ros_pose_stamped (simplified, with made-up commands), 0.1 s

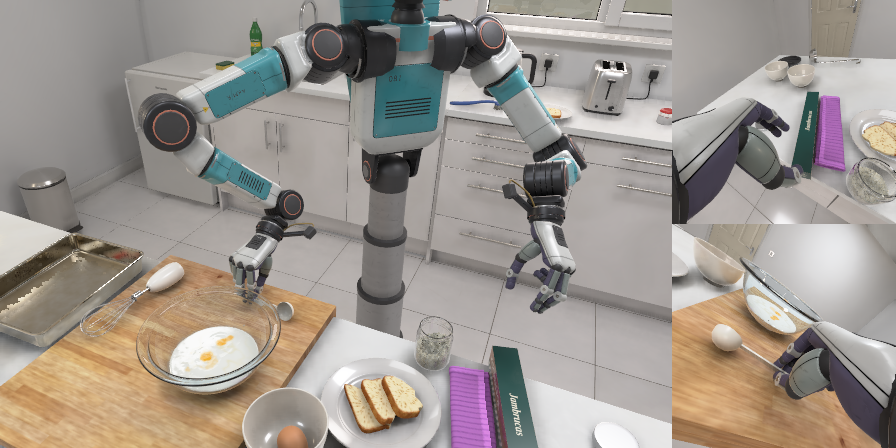R 188 -414 944, 28 -23 -93, 56 -75 35, 0, tips 14 39 122, 23 53 121, 6 54 122, -8 29 64, -17 31 56. L 504 30 1073, 3 -47 -88, -100 -7 0, 55, tips 15 -13 122, 24 -82 123, 6 -83 123, -9 -32 78, -19 -32 70. Camera 1046 -550 1651, -80 31 -52, 35 94 1
right_pose: {position: {x: 0.1885, y: -0.4136, z: 0.9441}, orientation: {x: 0.930, y: 0.319, z: 0.098, w: 0.155}}
right_gripper: {position: 0.0000}
right_thumb: {thumb_x: 0.0144, thumb_y: 0.0393, thumb_z: 0.1215}
right_index: {index_x: 0.0229, index_y: 0.0532, index_z: 0.1207}
right_middle: {middle_x: 0.0059, middle_y: 0.0535, middle_z: 0.1221}
right_ring: {ring_x: -0.0079, ring_y: 0.0286, ring_z: 0.0640}
right_little: {little_x: -0.0171, little_y: 0.0313, little_z: 0.0562}
left_pose: {position: {x: 0.5045, y: 0.0302, z: 1.0731}, orientation: {x: 0.710, y: -0.662, z: 0.177, w: 0.165}}
left_gripper: {position: 0.0546}
left_thumb: {thumb_x: 0.0145, thumb_y: -0.0128, thumb_z: 0.1221}
left_index: {index_x: 0.0240, index_y: -0.0821, index_z: 0.1229}
left_middle: {middle_x: 0.0059, middle_y: -0.0829, middle_z: 0.1231}
left_ring: {ring_x: -0.0089, ring_y: -0.0316, ring_z: 0.0780}
left_little: {little_x: -0.0186, little_y: -0.0321, little_z: 0.0700}

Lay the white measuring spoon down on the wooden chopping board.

right_pose: {position: {x: 0.1891, y: -0.4137, z: 0.9440}, orientation: {x: 0.930, y: 0.319, z: 0.098, w: 0.155}}
right_thumb: {thumb_x: 0.0143, thumb_y: 0.0383, thumb_z: 0.1215}
right_index: {index_x: 0.0229, index_y: 0.0542, index_z: 0.1207}
right_middle: {middle_x: 0.0059, middle_y: 0.0545, middle_z: 0.1221}
right_ring: {ring_x: -0.0089, ring_y: 0.0286, ring_z: 0.0640}
right_little: {little_x: -0.0165, little_y: 0.0313, little_z: 0.0568}
left_pose: {position: {x: 0.5053, y: 0.0301, z: 1.0729}, orientation: {x: 0.710, y: -0.661, z: 0.177, w: 0.165}}
left_gripper: {position: 0.0549}
left_thumb: {thumb_x: 0.0146, thumb_y: -0.0127, thumb_z: 0.1221}
left_index: {index_x: 0.0239, index_y: -0.0823, index_z: 0.1229}
left_middle: {middle_x: 0.0058, middle_y: -0.0831, middle_z: 0.1232}
left_ring: {ring_x: -0.0088, ring_y: -0.0312, ring_z: 0.0773}
left_little: {little_x: -0.0182, little_y: -0.0324, little_z: 0.0706}
